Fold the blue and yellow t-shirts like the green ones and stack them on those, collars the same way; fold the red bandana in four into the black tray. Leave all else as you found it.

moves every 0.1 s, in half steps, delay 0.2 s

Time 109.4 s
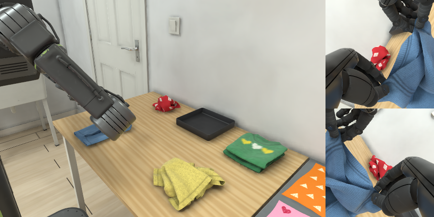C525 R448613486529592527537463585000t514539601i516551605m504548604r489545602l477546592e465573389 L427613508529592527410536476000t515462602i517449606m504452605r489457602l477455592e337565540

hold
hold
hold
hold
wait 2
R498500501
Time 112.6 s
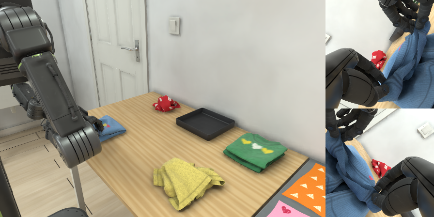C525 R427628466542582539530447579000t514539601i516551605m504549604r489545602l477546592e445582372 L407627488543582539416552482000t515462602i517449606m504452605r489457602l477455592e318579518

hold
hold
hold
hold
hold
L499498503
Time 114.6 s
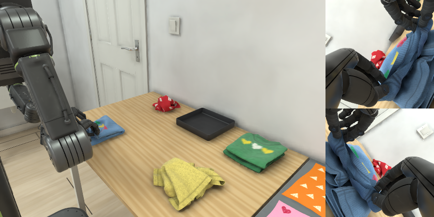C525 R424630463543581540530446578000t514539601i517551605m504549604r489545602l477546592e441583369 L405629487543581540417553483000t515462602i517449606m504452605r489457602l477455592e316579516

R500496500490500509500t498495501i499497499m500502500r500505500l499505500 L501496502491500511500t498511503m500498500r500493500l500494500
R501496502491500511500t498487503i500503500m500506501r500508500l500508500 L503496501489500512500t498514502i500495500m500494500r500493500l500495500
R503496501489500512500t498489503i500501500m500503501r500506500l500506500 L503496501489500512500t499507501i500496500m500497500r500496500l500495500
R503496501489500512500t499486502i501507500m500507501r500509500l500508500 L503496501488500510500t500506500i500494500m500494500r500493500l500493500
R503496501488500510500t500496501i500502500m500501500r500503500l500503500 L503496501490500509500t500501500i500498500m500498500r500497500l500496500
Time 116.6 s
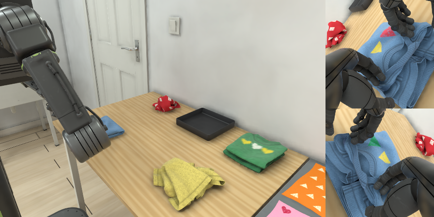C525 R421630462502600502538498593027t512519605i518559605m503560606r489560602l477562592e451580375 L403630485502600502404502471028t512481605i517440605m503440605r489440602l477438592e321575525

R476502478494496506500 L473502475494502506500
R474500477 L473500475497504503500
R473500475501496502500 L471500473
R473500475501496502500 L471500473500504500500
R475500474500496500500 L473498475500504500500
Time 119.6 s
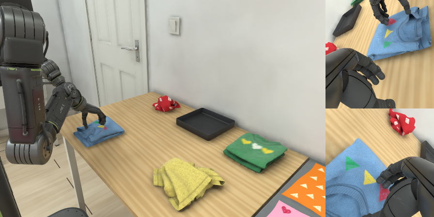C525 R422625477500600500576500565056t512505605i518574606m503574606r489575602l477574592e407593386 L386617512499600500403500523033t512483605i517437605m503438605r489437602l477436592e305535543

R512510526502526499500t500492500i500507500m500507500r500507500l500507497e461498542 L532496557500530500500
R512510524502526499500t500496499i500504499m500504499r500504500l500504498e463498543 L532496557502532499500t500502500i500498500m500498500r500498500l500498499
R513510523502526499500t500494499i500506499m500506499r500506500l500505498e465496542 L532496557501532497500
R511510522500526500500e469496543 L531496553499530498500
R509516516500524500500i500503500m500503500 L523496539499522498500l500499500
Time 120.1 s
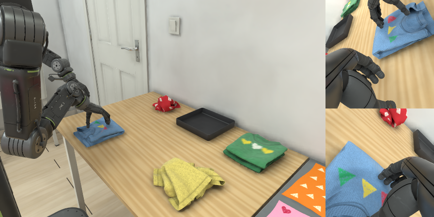C525 R424627482500600500586500551073t512497605i518582605m503582605r489583603l477583588e399593394 L392617524499600500410499543038t512486605i517435605m503435605r489435602l477433592e310534546

R504522507500520500500
R503524501499514498500e502500512
R499524498e514502504 L502498499
R499522498e521504500
R499520498e522504497
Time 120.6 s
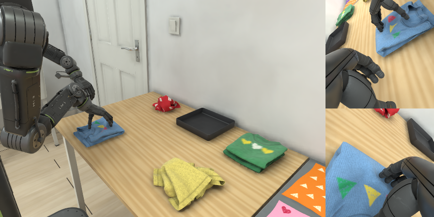C525 R426631485500600500593500538080t512493604i518586605m503586605r490586603l477585587e395593400 L396617531500600500415500553039t512486605i517434605m503434605r489434602l476432592e314535548

R499518498e520504498
R501512497e516504497
hold
hold
hold
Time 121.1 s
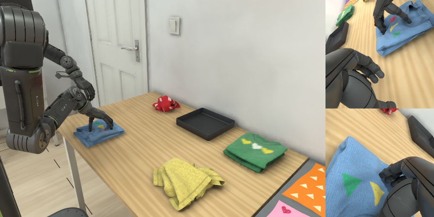C525 R426634485501600500593500537080t512493604i518586605m503586605r490586603l477585587e398593400 L396617531500600500415500553039t512486605i517434605m503434605r489434602l476432592e314535548

Rt501500500
hold
R499500498
hold
hold
L501498496
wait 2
L501498496
hold
Rt500501499
Rt501502500
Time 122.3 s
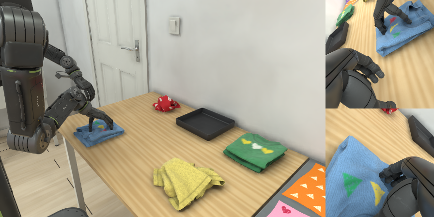C525 R426634485500600499593500537080t513493604i518586605m503586605r490586603l477585587e399594400 L396617530500600500415500553039t512486605i517434605m503434605r489434602l476432592e314535548

Rt501503500
Rt501503501
hold
Rt500502500
R499502498
R499504498
R499506498
R499506498t499500500e510502499
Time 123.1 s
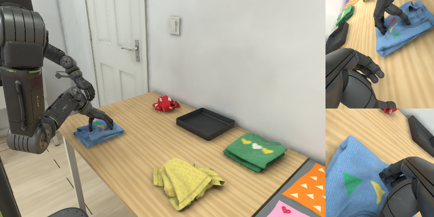C525 R426635485501600499593500537076t514497604i518586605m503586605r490586603l477585587e399593400 L396617530500600500415500553039t512486605i517434605m503434605r489434602l476432592e314535548

R501506497e512502498
hold
hold
hold
Ri499499500r500501499
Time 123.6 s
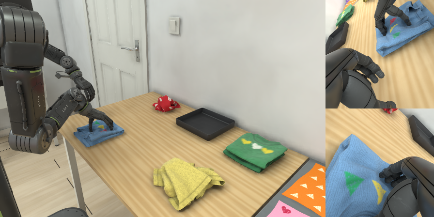C525 R426635485501600500593500537077t513497604i518586605m503586605r490586602l477585587e400594400 L396617530500600500415500553039t512486605i517434605m503434605r489434602l476432592e314535548

hold
hold
Rm501500500
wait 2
Rr500500501
Ri500500501
hold
Rr499499500
R501502497501492502500i501499500
R503502497501482502500m500499501
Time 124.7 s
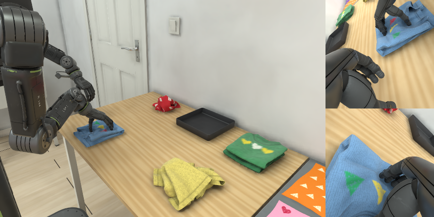C525 R426635485501600500593500537076t513497604i517585606m504586605r490586602l477585587e400594400 L396617530500600500415500553039t512486605i517434605m503434605r489434602l476432592e314535548

R507502496500472500500e516502476
R506502494500466500500i501502499
R508504493500462500500i501503499
R509502495502462499500i501504499m500501500r501501500
R509502495501460502500i501505498
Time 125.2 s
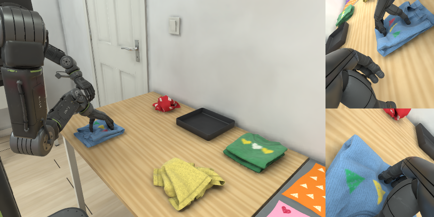C525 R426635485500600499588500548074t513497604i518582606m503585606r489585602l477585587e403594397 L396617530500600500415500553039t512486605i517434605m503434605r489434602l476432592e314535548

R509502495501460502500
R509502495501460502500
R509502495500462500500i500504498
R507502496500468500500i500504498m501501500
Ri500504497
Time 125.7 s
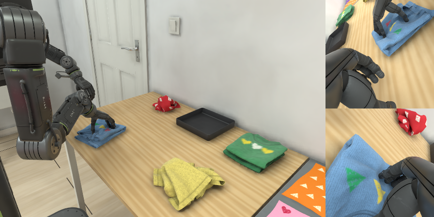C525 R428635484500600500573500569075t514497604i518584606m503585606r490586602l477585587e410594392 L396617530500600500415500553039t512486605i517434605m503434605r489434602l476432592e314535548

Rm501501499
Ri500504497m500501499
Rt498501500i500502499
Ri500499502
Ri500497502
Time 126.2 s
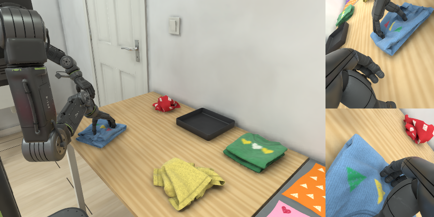C525 R429636484501600500563500578078t514497604i518589603m503586605r490586602l477585587e415594390 L396617530500600500415500553039t512486605i517434605m503434605r489434602l476432592e314535548

hold
Ri500497501m501500501
hold
hold
Ri500498501r499501500
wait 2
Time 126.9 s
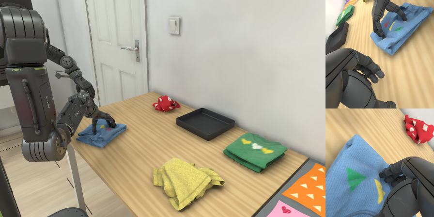C525 R429635484501600500563500578076t513497604i518586605m504586605r490586602l477585587e415594390 L396617530500600500415500553039t512486605i517434605m503434605r489434602l476432592e314535548

Rt498500500
hold
Rr500500499
Ri499499500m499500500
hold
R501502497500496500500
R503502497500486500500
R505502496500476500500m501500500r500500501
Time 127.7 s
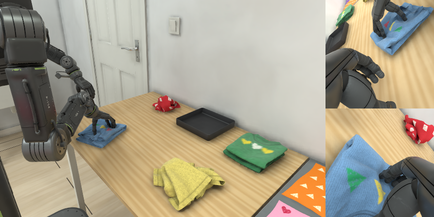C525 R429635484501600500563500578075t513497604i517584606m503586605r489586601l477585587e415594389 L396617530500600500415500553039t512486605i517434605m503434605r489434602l476432592e314535548

R509502495501468502500i501502499
R509502495501464502500i501503498
R509502495501462502500i501503498r501500500
R509502495500462500500i501504497
R509502495500460500500i501506497
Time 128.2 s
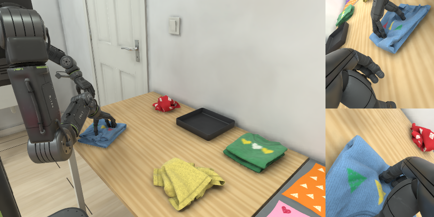C525 R430636484500600500551500586075t513497604i517583606m503585605r489586602l477585587e421593388 L396617530500600500415500553039t512486605i517434605m503434605r489434602l476432592e314535548

R508502493500460500500i501506497
R508502493500460500500t499501500i501505498
R508502493501462502500i500500501
R509502495501462502500i500497502
R509502495501462502500
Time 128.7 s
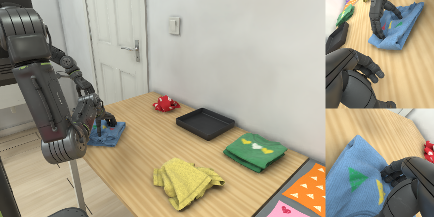C525 R431636483501600500527500596078t513497604i518589603m503586605r490586602l477585587e432591385 L396617530500600500415500553039t512486605i517434605m503434605r489434602l476432592e314535548

R509502495500460500500i500497501r499500500
R509502495500460500500i500498501
R509502495500460500500i500498501
R509502495501462502500
R509500495501462502500
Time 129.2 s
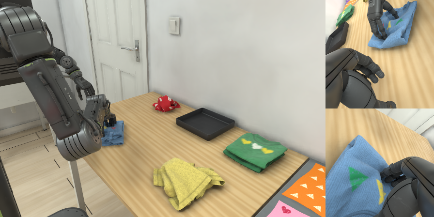C525 R433636483501600500501500600076t513497604i518587605m503586605r489586602l477585587e443587385 L396617530500600500415500553039t512486605i517434605m503434605r489434602l476432592e314535548

R508502493501462502500i500498500
R508502493500460500500
R508502493500460500500
R509502495500460500500t498500500r501500500
R509502495500462500500
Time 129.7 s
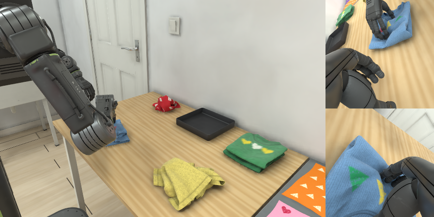C525 R434636482500600501476500597075t513497604i518585605m503586605r489586602l477585587e453582387 L396617530500600500415500553039t512486605i517434605m503434605r489434602l476432592e314535548

R509502495500462500500
R509502495500464500500
R507500496501474502500e529478518
R505500496499484503500e519486513
Ri500500501
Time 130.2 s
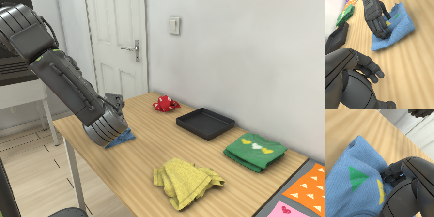C525 R436636481501600501452500588076t513497604i517585605m503586605r490586602l477585587e460577390 L396617530500600500415500553039t512486605i517434605m503434605r489434602l476432592e314535548

hold
R499502498m500499500
hold
Rr499500501
hold
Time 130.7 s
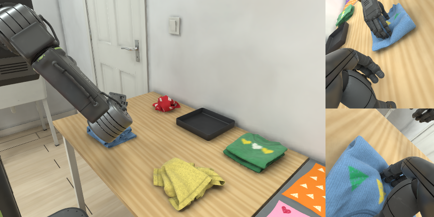C525 R436636481499600500446500584076t513497604i517585605m503586605r490586602l477585587e462576391 L396617530500600500415500553039t512486605i517434605m503434605r489434602l476432592e314535548

Ri501500500
hold
Rr500500499
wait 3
Rt499500500
Rr501500500
hold
hold
Rm500500501
hold
hold
Rm500499500
Rr499500500
hold
R501502496500498500500i499500500
R505502494500486500500
R510502491500470500500r500500501
R513502488500458500500i500499500
R517502486500450500500
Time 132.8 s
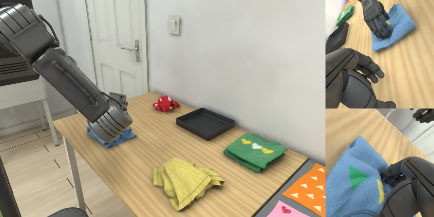C525 R436636481499600500445500583076t513497604i517586605m503586606r489586602l477585587e463575392 L396617530500600500415500553039t512486605i517434605m503434605r489434602l476432592e314535548

R519502486500448500500m501499500
R519502486500448500500i501499501
R516502485500448500500
R516502485500448500500
R517502486500446500500m501499500r500500499
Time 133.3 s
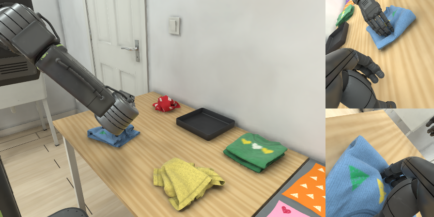C525 R439636479500600500425500566075t513498604i517586605m503586605r489587603l477585587e467572396 L396617530500600500415500553039t512486605i517434605m503434605r489434602l476432592e314535548

R517502486500446500500
R518500490500446500500r501499499
R517500495500448500500
R518500498500448500500e508482554
R517502501500448500500i501500500m500499500e513474561
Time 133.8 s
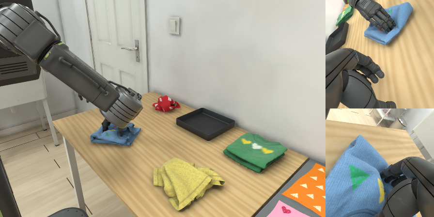C525 R442636477500600500405500532075t513498604i518585605m504586605r490586602l477585587e469570402 L396617530500600500415500553039t512486605i517434605m503434605r489434602l476432592e314535548

R518502503500448500500e514468565
R518502505500448500500r499500501e512468567
R518500505500448500500e510468566
R518500505500448500500e506468567
R520500502499448498500i500499500e504466566
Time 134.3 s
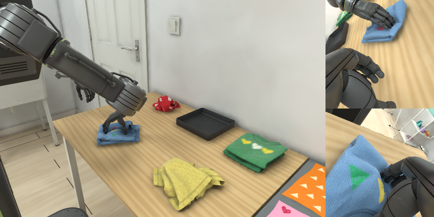C525 R445636477499600500400499498075t513498604i518586605m504585605r490586602l477585587e471565412 L396617530500600500415500553039t512486605i517434605m503434605r489434602l476432592e314535548

R520502502499446498500e497466566
R518502503500446500500e495468564
R518502503500448500500e492468563
R513502502500462500500e492476549
hold
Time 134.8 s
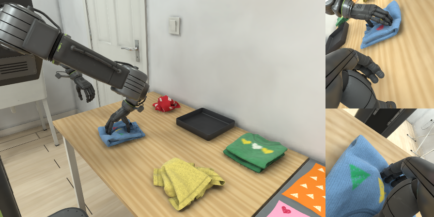C525 R449636478499600500407500464075t513498604i518586605m504585605r489586602l477585587e472559424 L396617530500600500415500553039t512486605i517434605m503434605r489434602l476432592e314535548

hold
Rm499500500
hold
hold
hold
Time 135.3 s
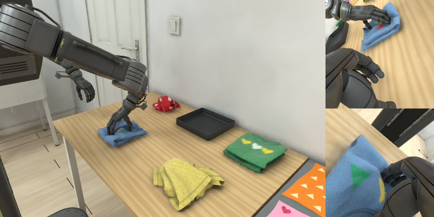C525 R450636479499600500414499449075t513498604i518586605m503586605r489586602l477585587e472556430 L396617530500600500415500553039t512486605i517434605m503434605r489434602l476432592e314535548

Rm501500501r500500499
hold
hold
Rr501500500
Ri500499501m501499500
hold
R501502497r500499501
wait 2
Rr499500500
R499494498m500499499
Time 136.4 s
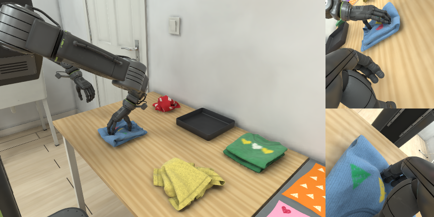C525 R451636479499600500414499449075t513498604i518585605m504586606r490586602l477585587e472555430 L396617530500600500415500553039t512486605i517434605m503434605r489434602l476432592e314535548

R499484498
R499472498499502498500e515478500
R499466498t500499500e518470498
R501462496500504500500t500497501i500501500m500501501e520466498
R505462494500504500500t500496501e520466496
R510466491500512500500t500499501i500499500m500499501r500498500l500499501e522464491 L501498496
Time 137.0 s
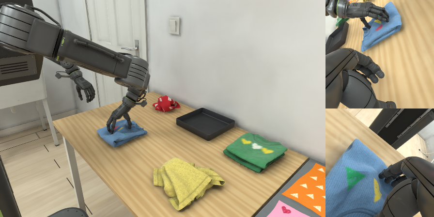C525 R451632479500600500413500450075t512497604i518585606m504585605r489586602l477585587e473553429 L396617530500600500415500553039t512486605i517434605m503434605r489434602l476432592e314535548

R519472486500526500500i500498500m500498500e528460481 L506498494
R528476483501540502500t500503500i500498500m500496500r500496500l500497501e532460469 L518498490500502500500t500501500r500499500
R533480479501548502500i500500499l500498501 L531500486500506500500
R537482476501552502500t500503500i500502499m500496500r500496500 L545500482500508500500i500499500m500499500
R538484474500552500500l500498501 L554500479500510500500
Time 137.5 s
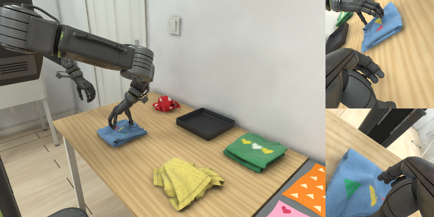C525 R453626477500600500408500460074t512496605i518581607m504584605r489584602l477583588e479545426 L397617530500600500415500553039t512486605i517434605m503434605r489434602l476432592e315535548

R540484475500552500500t500504500i500499498m500496500r500496500l500499501 L561500475500510500500t501501500r500499500l500499500e560526513
R540484475500552500500t500505501i500505499m500499500r500498500l500498501 L565500474502510499500e567524513
R540486475500552500500t500500499i500506499m500498500r500498500l500501500 L567502473502510499500i500499500m500499500
R538486476500552500500t500502500i500501499m500497500r500497500l500496502 L565502474502510499500t500501500
R537488478500552500500t500501499i500491499m500495500r500496500l500496502e511486442 L565502474500510500500t500501500r500499500l500499500
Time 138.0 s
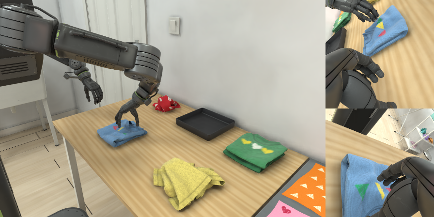C525 R461623472500600500400500498066t513501605i517581606m504579605r489579602l477581590e484542414 L409617525500600500419500559041t513488605i517434605m503433605r489433602l476431592e324540550

R536492481501550502500t500504500i500493499e509488449 L565500474500510500500
R535494485501548502500m500496500r500497500l500497501 L565500474500512500500t500501500i500499500m500499500
R534496487500548500500i500507499m500499500 L563502474500512500500t500501500
R532498490500548500500t500509500i500501501m500496500r500497500l500497500 L561504473502512499500
R532498490500548500500t500503500i500495500m500498500l500498500 L557504474501512497500
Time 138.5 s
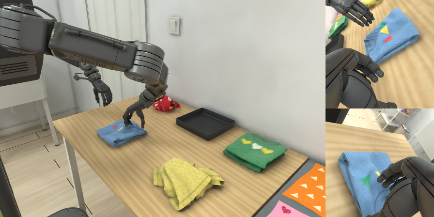C525 R469621469500600500405500532058t513504605i517576605m504573605r489574602l477576591e486539402 L422618521500600500424500565044t513489605i518432605m503432605r489432602l476430592e337545551

R532498490500548500500t500503500m500497500r500497500l500497500 L551506474501514497500
R532498490502546499500t500501500i500502500 L547506475499514498500
R531500491502546499500t500509499i500501500m500496499r500497500l500497500 L545508476500514500500
R531500492502546499500t500502500i500497500m500498500e499492471 L544508474500514500500
R527500492500540500500e500492479 L537506478500512500500
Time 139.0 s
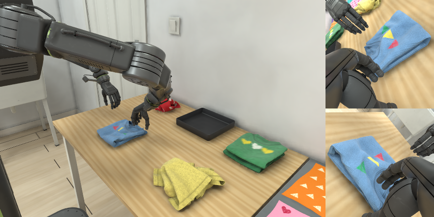C525 R475621467500600500420500560051t513509605i517575606m504570605r489571602l477572592e486538394 L432619516500600500430500571044t513489605i518432605m503432605r489432602l476430592e349549550

R517498495500526500500t500502500i500501500m500499500e500492487
Rt501511498i500498500m500496499
Rt500499500i500497500m499500500 L501500497
Rm500501500
hold
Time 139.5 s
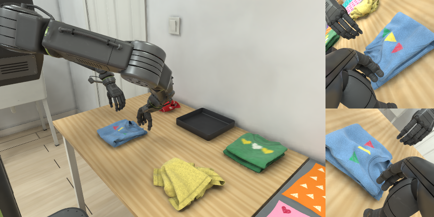C525 R480621466500600500434499575039t513518604i517572606m504566605r489569602l477570592e486537389 L438620512500600500435500576044t513489605i518432605m503432605r489432602l476430592e357551547

Rt500496500m500501500
hold
hold
L496500501
hold
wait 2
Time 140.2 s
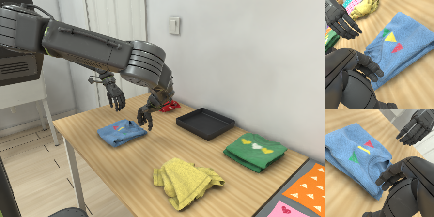C525 R480621466500600500435500576045t513510604i517569606m503568605r489569602l477570592e486537389 L438621512500600500435500576044t513489605i518432605m503432605r489432602l476430592e357551547

hold
R492506507505502503500t500503500i500499500r500498500l500499500 L505504488496500495500t500497500i500502500r500501500l500501500
R485512513509502508500t500508499i500496499m500498500r500497500l500498500 L514510477491502492500t500492499i500504500m500502500r500502500l500502500
R479516521512502511500t500502500i500500499m500499500l500498500 L520516469488502489500t500498500i500501500m500500501
R475518522514502512500t500507500i500496500m500497500r500497500l500497500 L523518466488502487500t500493499i500504500m500503500r500503500l500503500
R476518524514502512500t500499500i500498500 L523520466488502487500t500501500i500501500m500502500
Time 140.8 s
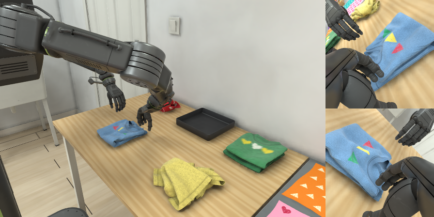C525 R479622467498600502435497576042t513513604i517567606m503568605r489568602l477569592e486538389 L439621511501600498435503576041t513487604i518434605m503432605r489433602l476431592e357552547

R476518524514502512500t500503500m500499500r500497500l500497500 L523518466485500486500t500497500i500502500m500501500r500503500l501503500
R477520522514502512500t501510498i500494499m500497499 L521520466485500486500t501491499i500505500m500503500
R479520519514502512500t500501500i500499500m500500501 L520520469486500488500t500500501i500501500m500501500
R484522515t501507499i500496500m500497500 L517522474491502490500t500493499i500504500m500504500
R487524512508500504500t499494501i500501501 L513522481t499506501i500499500m500502500e516520483
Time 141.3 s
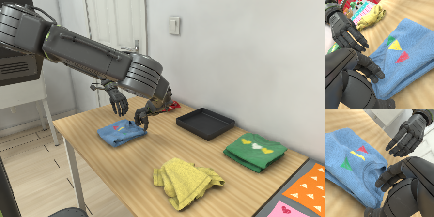C525 R474626472490599511436485576033t513518604i517563605m503565605r489564602l477565592e484545391 L444625505509599488436515576033t513481604i517437605m503434605r489436602l477435592e359559543

R488526510m500498500 L509524487i500499500e515514487
R492528507 L504526492
R493528504 L503526495
R495528504t500499500 L501524496
R494520502 L501518496
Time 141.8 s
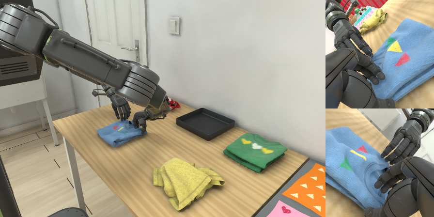C525 R472631475486598516437479575033t512517604i517562606m503563605r489563602l477565592e481551393 L447630501513598484438521575033t512483605i518438605m503438605r489437602l477435592e361563539

hold
hold
hold
hold
hold
